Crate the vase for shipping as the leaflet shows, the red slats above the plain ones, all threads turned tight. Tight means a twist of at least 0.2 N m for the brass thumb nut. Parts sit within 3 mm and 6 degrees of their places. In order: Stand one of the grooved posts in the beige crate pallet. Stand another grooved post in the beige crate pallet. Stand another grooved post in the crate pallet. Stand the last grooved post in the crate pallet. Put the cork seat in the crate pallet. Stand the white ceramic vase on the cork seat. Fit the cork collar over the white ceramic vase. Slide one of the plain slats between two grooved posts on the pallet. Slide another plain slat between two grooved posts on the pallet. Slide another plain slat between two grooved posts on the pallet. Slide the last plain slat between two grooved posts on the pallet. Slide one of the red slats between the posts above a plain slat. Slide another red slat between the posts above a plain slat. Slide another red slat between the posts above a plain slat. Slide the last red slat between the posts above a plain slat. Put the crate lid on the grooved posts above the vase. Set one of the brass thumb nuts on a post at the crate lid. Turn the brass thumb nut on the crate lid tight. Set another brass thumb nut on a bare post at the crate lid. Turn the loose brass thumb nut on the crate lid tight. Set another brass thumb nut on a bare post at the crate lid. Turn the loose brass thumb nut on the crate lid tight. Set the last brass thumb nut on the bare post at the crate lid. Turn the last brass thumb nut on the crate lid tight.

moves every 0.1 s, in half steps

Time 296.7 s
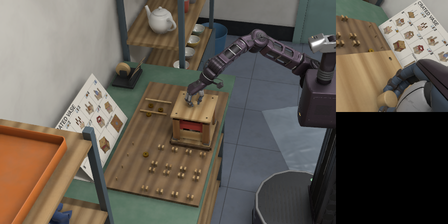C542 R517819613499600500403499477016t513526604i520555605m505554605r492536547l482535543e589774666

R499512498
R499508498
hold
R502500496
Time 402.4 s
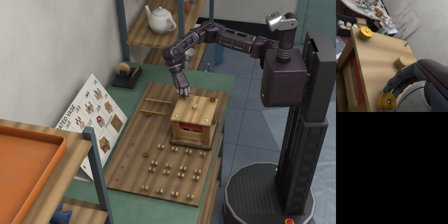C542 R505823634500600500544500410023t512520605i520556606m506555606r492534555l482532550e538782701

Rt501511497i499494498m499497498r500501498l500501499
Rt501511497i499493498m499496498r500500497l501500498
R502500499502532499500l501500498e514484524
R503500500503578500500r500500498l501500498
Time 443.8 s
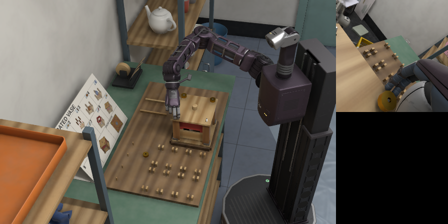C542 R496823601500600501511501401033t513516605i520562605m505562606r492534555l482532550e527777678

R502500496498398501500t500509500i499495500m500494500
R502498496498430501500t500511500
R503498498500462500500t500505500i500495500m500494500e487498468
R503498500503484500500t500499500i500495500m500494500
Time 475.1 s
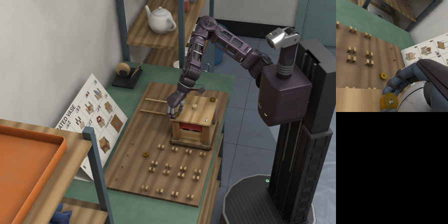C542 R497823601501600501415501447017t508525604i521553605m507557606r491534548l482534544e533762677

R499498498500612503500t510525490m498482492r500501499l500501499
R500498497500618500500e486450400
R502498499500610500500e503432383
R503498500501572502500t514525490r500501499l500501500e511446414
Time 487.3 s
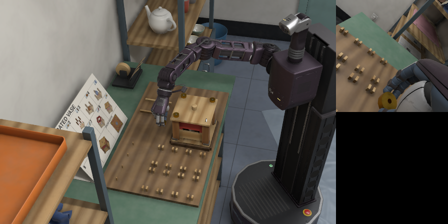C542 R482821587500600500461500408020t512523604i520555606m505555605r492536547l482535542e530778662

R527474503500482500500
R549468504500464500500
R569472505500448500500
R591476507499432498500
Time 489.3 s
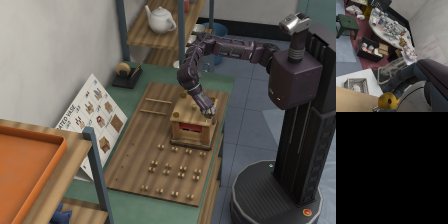C542 R529817592501600500577499436019t512523604i520554605m505555605r492536547l482535542e531776666

R502522499500500503500
R502518499
R503512498
R503506498
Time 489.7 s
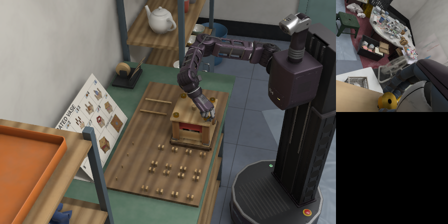C542 R529820592500600500577500436019t512523604i520554605m505555605r492536547l482535542e530778667

hold
hold
hold
R504506499
R504514499
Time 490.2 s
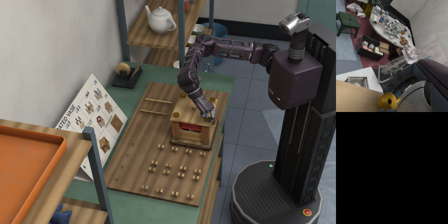C542 R529822592500600500577500436019t512523604i520554605m505555605r492536547l482535542e530778667

R503512500
Rt503515496m500494498
R504502499
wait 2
R503502498503546500500e506480533
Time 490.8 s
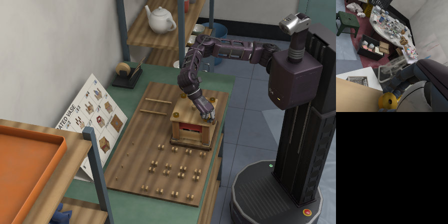C542 R529822592500600500577500436019t512523604i520553605m505555605r492536547l482535542e530779667

R503502498503590500500
R504502499501612502500t502514496e523436564
R503502498498610501500
R503502498498598501500e544400513
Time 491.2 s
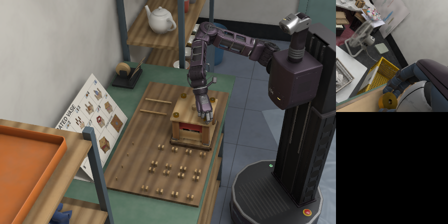C542 R529823592499600502517502402019t512523604i520553605m505555605r492536547l482535542e534766677

R503502498498586501500
R503502498500578500500e576370442
R503502498500572500500e587376419
R503500500500568500500e568420433
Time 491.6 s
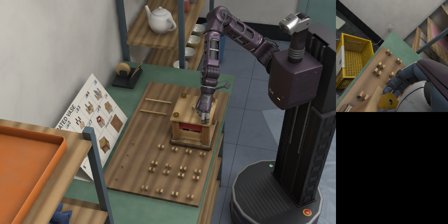C542 R529823591500600501462501408018t511523604i520552605m505555605r492536547l482535542e548743668

R503502500500566500500e528472463
R500502500501572502500e493508483
R502502499501590502500t504512497i499495499e474528477
R502502499501608502500e477530453
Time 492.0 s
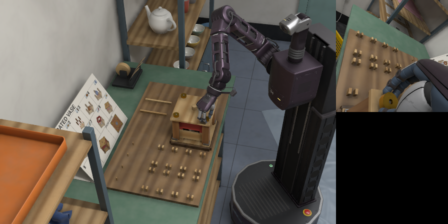C542 R529823591500600501420501440018t513524604i520553605m505556605r492536547l482535542e550741662

R502502499501616502500e491522428
R503502498501616502500
R503502498501614502500e527504403
R504502499501602502500t501507498i499496499m500496499e540496408
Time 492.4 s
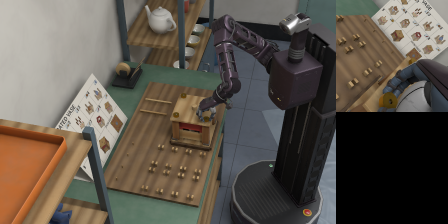C542 R529823591500600500402500518018t514524604i520553605m505556605r492536547l482535542e551744645

R504502499503564500500t500501500i500499500m500499500
R504500499502528499500t500498500i500502500m500502500
R504502499502500499500t500496500i500504500m500503500
R504502499500472500500t500493500i500508500m500505500r500500501l500499501
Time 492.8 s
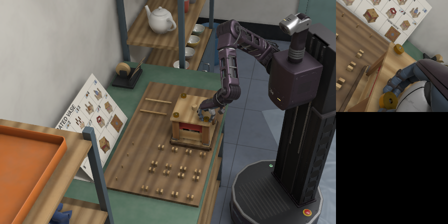C542 R529823591500600501410500544023t513522604i521556606m505558605r492536547l482535542e554744638

R503500500500434500500t500495500i499508499m500505499r500498503l501498502e492486547
R504498502500404500500i499504500m500502500r500499505l500499503e464504584
R504498502500390497500r500499503l500499503e436534611
R501500502499390498500i500499500r500500502l500499505
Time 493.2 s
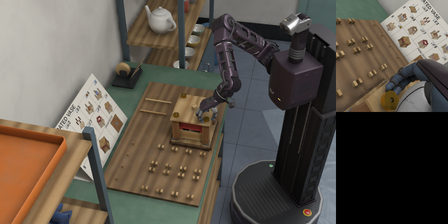C542 R529823591500600501401501486033t513517604i520563605m505562605r492534551l482534545e547745653

R498500501499390498500r500500502
R503500500500394500500
R503498500500400500500r500500502e481534574
R502498499499404498500r500500502
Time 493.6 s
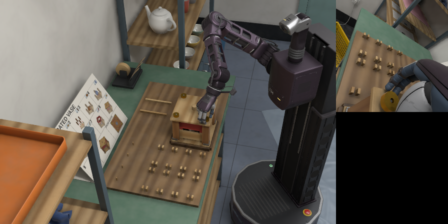C542 R529823592500600502438501421033t513517604i520562605m505562605r492534554l482533549e541753672

R499500498499412498500e483538541
R499500498499416498500
R499500498499416498500r500500501l500500501
R500500500499410498500
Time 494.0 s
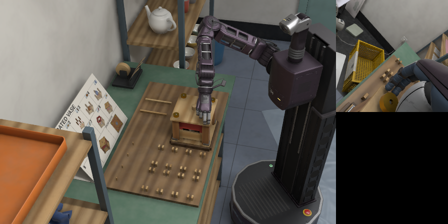C542 R529823592500600501495501400033t513517604i520562605m505562605r492534555l482533550e536764679

R500500500499400498500e469582480
R502500499500394500500
R502500496500396500500t499505500i500495500m500494500
R503500498500424500500t500502500i500498500m500499500
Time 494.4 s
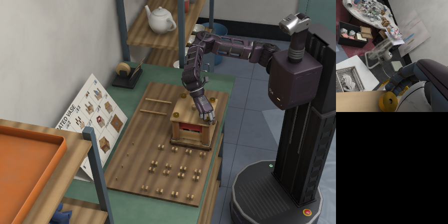C542 R529823592500600501562501422030t513518604i520561605m505561605r492534556l482533550e530779671

R503500498500454500500t500506499i500497500m500497499r500500499l501500499e496512463
R503498500500480500500t500503500i500495500m500495500r500499500l501500500
Rm500495500r500499500
Rt500497500i500495500m500495500r500500501
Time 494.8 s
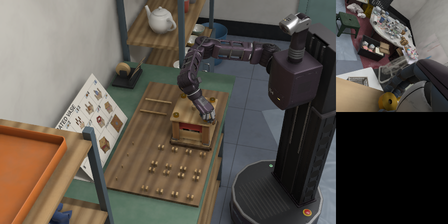C542 R529823592501600500577500436023t513521604i520556605m505556606r492533556l482533550e530781667

Rt500501500i500499500m500499499r500501500
Rt501507499i499497499m500497498r500501499l500500499
R502500499501524502500t501513497i499495498m500494497r500500497l500500498
R500500500502568503500t501513497i499494498e508472553
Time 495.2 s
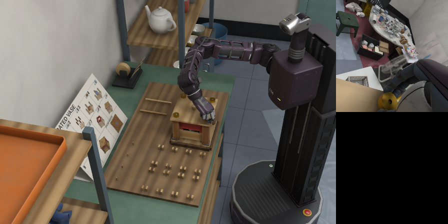C542 R529823592500600501573500432021t513522604i520555605m506555605r492534554l482533549e530780668

R500498500500602503500i499493498m499493498r500500498l501500498
R503498500497612502500r500500498l501500498e525432560
R503498498497604502500r500500498e535410532
R503498498498592501500m500494498r500500498l500500498e543394502
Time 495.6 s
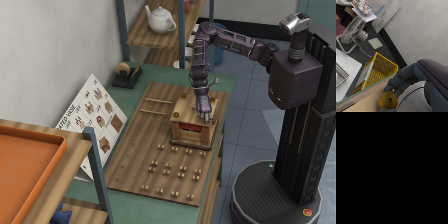C542 R528823592499600501508501400019t512523604i520555605m505554605r492534552l483533547e534767678

R503498498498584501500
R504498499498580501500r500500498l500500498e545416466
R504498499500578500500e522460472
R503498498500580500500t503511497r500500498l500501498e500496476
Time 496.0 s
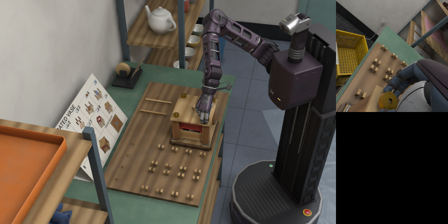C542 R529823592499600501453501412019t511523604i520555605m505555605r492533550l482533545e542751673

R503498498498590501500
R503498498498604501500
R502498496498612501500r499501499l500501499e525472407
R502498496500616503500
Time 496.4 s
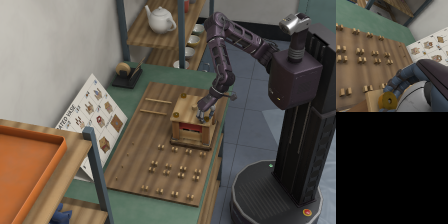C542 R528823592500600500404500473019t512522604i520554605m505554605r492534548l482534543e545747655

R502498496501616502500e542476390
R503500498501616502500r500501500l500501500e559474385
R505498497501592502500t502506499i499497499m500498499e553480409
R505498497500552500500t501500500i500501500m500501500r500499500l500499500
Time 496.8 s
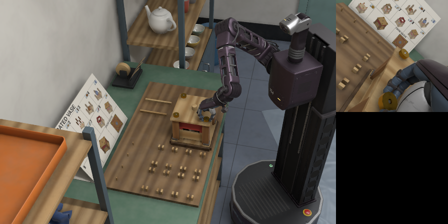C542 R528823591499600501407499538020t511522604i520555605m505555605r492535548l482535543e554743640

R503498498t500497500i500502500m500502500r500499500l500499500
R503498498502496499500t501495500i500504500m500503500
R503500498502462499500t501495500i500506500m500506500r500500502l500500501
R504500499502422499500t501497500r500501504l500499503
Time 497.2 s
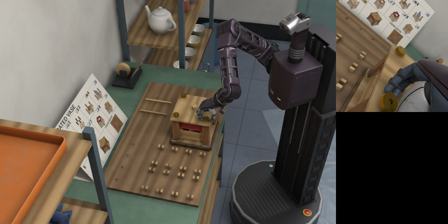C542 R528823591499600501407499535029t512518604i520559605m505559605r492534548l481534543e554743640

R504500502502396499500r500500504e452516595
R504498502500390500500l501499504e438538614
R501500502499390498500r500500502
R501500502499390498500r500500502l501500503e465536603
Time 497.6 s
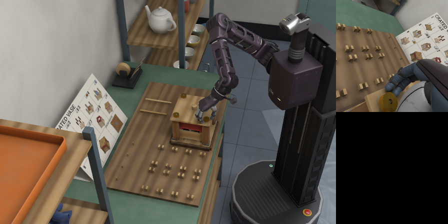C542 R529823591499600501408500462033t512516604i520562605m505562605r492534552l482533548e544748660

R503500500500394500500
R503500500500400500500r500500502
R502500499500406497500l500500501
R499498498500412497500e482540537
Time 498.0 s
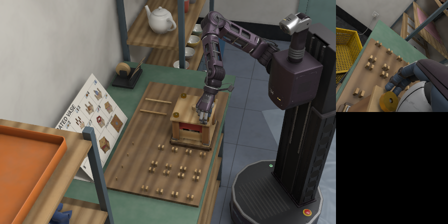C542 R529823592499600501456501410033t512516604i520562605m505562605r492534555l482533550e540755675

R499498498499416498500r500500501
R500500497499414498500
R500502500500406500500
R500502500500400500500
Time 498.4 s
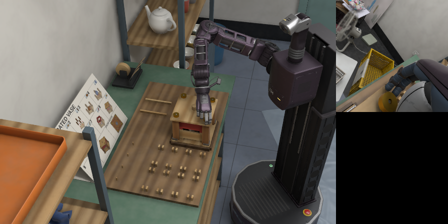C542 R529823592499600501517501401033t512516604i520562605m505562605r492534556l482533550e533770678

R500500497502394499500e478560447
R502500496502402499500t501509500i500491500m500491500
R503498498500432500500t501502500i500499500m500499500
R504500499500464500500t500501500i500498500m500498500
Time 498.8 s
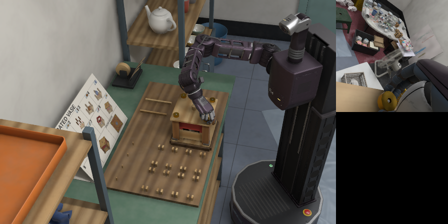C542 R528823592500600501573501431024t513521604i520557605m505557605r492534556l482533550e530780668

R503500500500486500500i500495500m500495500
Rt500499500i500495500m500495500
Ri500495500m500495500
Rt500504500i499498499m500498499
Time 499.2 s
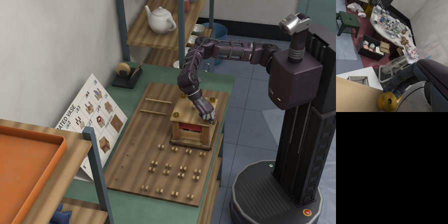C542 R529823592500600500577500436023t513519604i520555606m505555606r492534556l482533550e530781666

Rt501509499i499496499m500496498r500500498l500500498
R500500500501504502500t501513497i499494498m500495497
R502498499501538502500m500494497r500500497l501500498
R502498499500580503500t501512497i499492497m500492497l501500498e510466559
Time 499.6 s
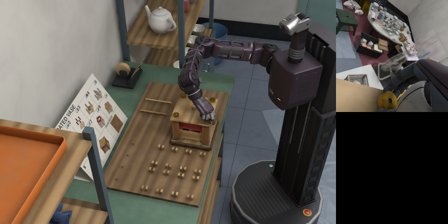C542 R528823592499600501570501429019t513522604i520554605m505555605r492534553l482533548e530780669

R501496502498604501500i499492498r500500498
R503496500497610500500r500500498l500500498e528424554
R502498499497600500500t501511497i498492498r500500498l500500498e539400524
R502498499497588502500
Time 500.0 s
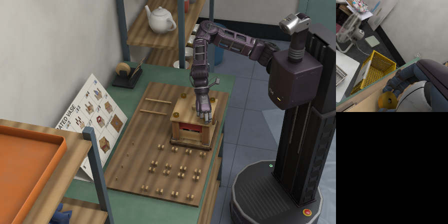C542 R528823592500600501504501400019t513523604i521554605m506555605r492534551l482533546e535765678

R502498499498580501500r500500498l500501498
R503498500500578500500e540424467
R502498499500576500500e518468473
R502498499498578501500r500501498l500501499e500498476
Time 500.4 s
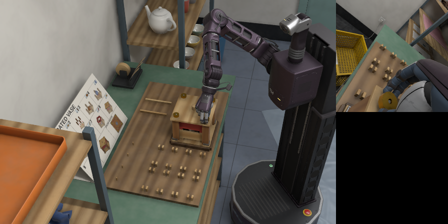C542 R529823592500600501451501413019t512523604i520554605m505555605r492534549l482534544e542750673

R502498499498590501500
R502498499500604500500
R503498498501614502500
R503498498500616503500r499501499e534472395
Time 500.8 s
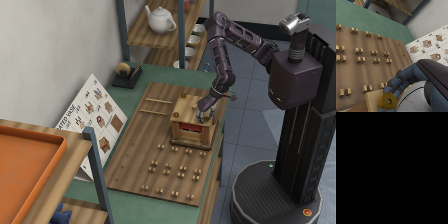C542 R528823592500600501406500466019t513522604i520554605m505555605r492535547l482535543e544748660

R503498498498616501500e543476391
R502498499500614500500t502511497i499494498m500494498r500501500e553478394
R503498498500586500500t501505499i500497499m500497499
R503496498501546502500t500499500i500501500m500501500r500499500
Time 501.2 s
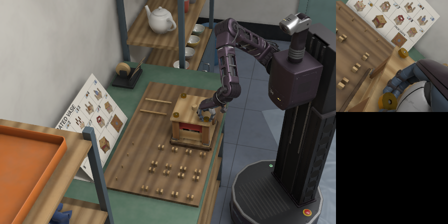C542 R528823591500600500408500539020t512522604i520554605m506555605r492536547l482535543e553744640

R503498500500512500500t500497500i500503500m500502500r500499500
R503498500500492500500t500495500i500505500m500503499
R504500499500458500500t501494500i500508500m500506499r500500502l500499502e498488528
R502500499500420500500t501497500m500505500r500499505l500499503
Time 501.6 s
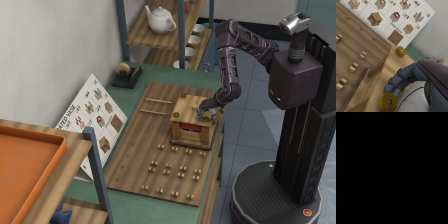C542 R528823591499600500406499534029t512517604i520559605m506560605r492535548l482535544e553743641

R503500500500396500500i500503500r500499504l501498503e458510593
R502498503500388500500l501499504
R501500502500388500500r500500502
R503500500502390499500e470530597
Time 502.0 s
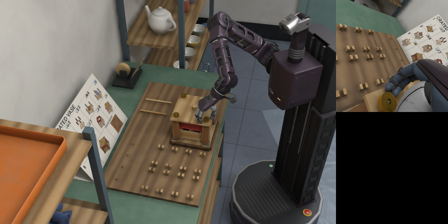C542 R528823592499600501409500459033t513516604i520562605m506562605r492534552l482533548e545747661

R503498498502396499500r500500502l500500502
R502498499499402498500r500500502
R502500499499408498500
R499500498499412498500r500500501
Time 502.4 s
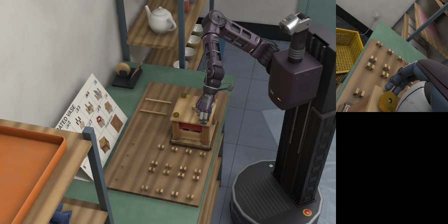C542 R529823592499600502458501409033t513516604i520562605m506562605r492534555l482533550e540754675

R500498497499416498500
R499498498499414498500
R500500500500406500500
R500500500500398500500
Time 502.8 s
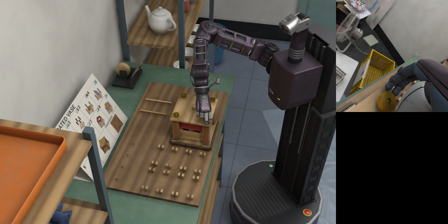C542 R528823592500600501519501402033t513516604i520562605m506562605r492534555l482533550e533771678

R502500499500394500500e478560447
R503500498500406500500t500510500i499489500m500489500
R505500497500436500500t500503500i499498500m500498500
R503500498500466500500i500497500m500497500
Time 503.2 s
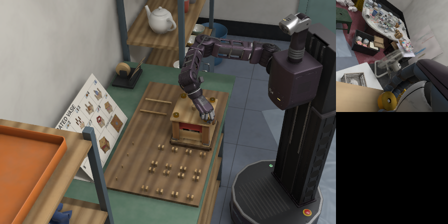C542 R528823592500600500573500431023t513521604i520557606m506557606r492534555l482533550e530780668

Rt500499500i500498499m500498499
Rt500506499i500494499m499495499r500500499l500500499
Rt501511498i499492499m499493498r500500498l500500498
Rt501512497i499492498m500493498r500500497l501500498
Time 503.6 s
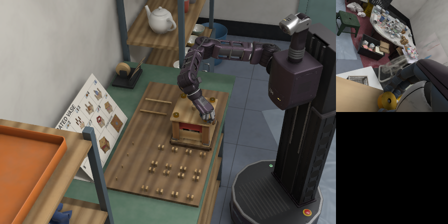C542 R528823592500600500577500436020t513523604i520556605m505555605r492534554l482533549e529781667

R503500500500504500500m500494498l501500498
R503500500501540502500t501511497i499492498m500494498r500500498l501500498e504484534
R503500500501584502500r500500498l500500498
R503498500498608501500r500500498l500500498e519444569
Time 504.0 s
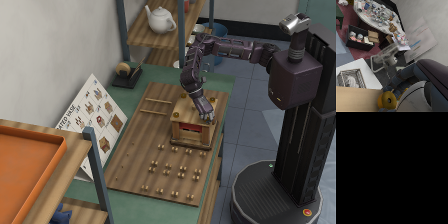C542 R528823592499600501555502417019t512523604i520555605m505555605r492533551l483533547e530778673

R503498500497610500500t502511497r500500498l500500498
R503498500497600500500e539402521
R504498499498588501500r500501498l500501498
R504498499500582500500
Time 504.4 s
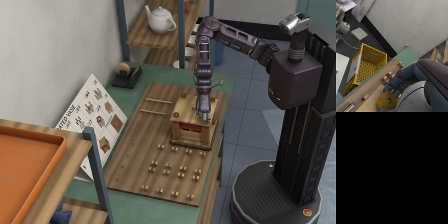C542 R528823592500600501487500401019t512523604i520555605m505555605r492534549l482533544e538760678

R504500499500578500500e536430467
R504500499500580500500e510476473
R503500498500584503500t504511498r499501499l500501499e498498470
R503498498500594503500
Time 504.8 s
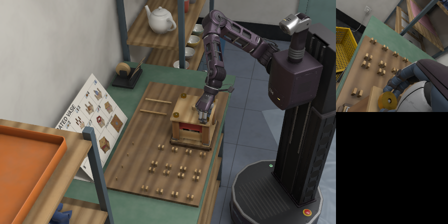C542 R528823592500600500436501424019t511523604i520555605m505555605r492535548l482534543e541752672

R503498498501606502500
R502500496501614502500e528470400
R502500496500616503500e538470390
R503500498501616502500e552470386
